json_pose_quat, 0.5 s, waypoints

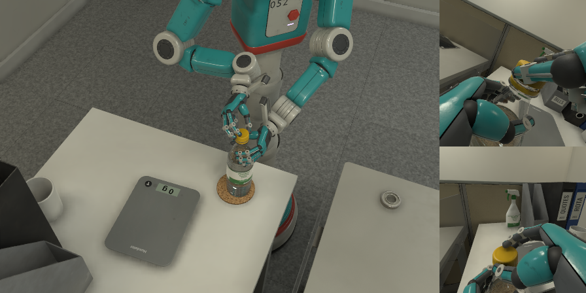R 295 -204 964, 84 2 -55, 17 -96 21, 22, tips 10 13 82, 16 41 82, 4 48 83, -7 29 37, -15 28 34. L 296 -216 911, -15 -97 -17, -99 16 -1, 25, tips 11 -13 82, 14 -45 82, 4 -50 82, -7 -56 80, -17 -62 71. Camera 901 -505 1732, -59 24 -77, 37 93 0
{"right": {"position": [0.295, -0.204, 0.964], "rotation": [0.055, 0.871, 0.125, 0.472], "gripper": 0.022, "thumb": [0.010, 0.013, 0.082], "index": [0.016, 0.041, 0.082], "middle": [0.004, 0.048, 0.083], "ring": [-0.007, 0.029, 0.037], "little": [-0.015, 0.028, 0.034]}, "left": {"position": [0.296, -0.216, 0.911], "rotation": [0.488, 0.494, -0.583, 0.421], "gripper": 0.025, "thumb": [0.011, -0.013, 0.082], "index": [0.014, -0.045, 0.082], "middle": [0.004, -0.050, 0.082], "ring": [-0.007, -0.056, 0.080], "little": [-0.017, -0.062, 0.071]}}

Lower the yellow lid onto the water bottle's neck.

{"right": {"position": [0.294, -0.204, 0.963], "rotation": [0.097, 0.879, 0.048, 0.465], "gripper": 0.009, "thumb": [0.011, 0.036, 0.074], "index": [0.015, 0.037, 0.081], "middle": [0.004, 0.032, 0.077], "ring": [-0.007, 0.028, 0.038], "little": [-0.014, 0.027, 0.035]}, "left": {"position": [0.297, -0.214, 0.909], "rotation": [0.490, 0.497, -0.581, 0.419], "gripper": 0.010, "thumb": [0.010, -0.044, 0.068], "index": [0.014, -0.035, 0.079], "middle": [0.003, -0.040, 0.079], "ring": [-0.007, -0.049, 0.079], "little": [-0.018, -0.053, 0.073]}}
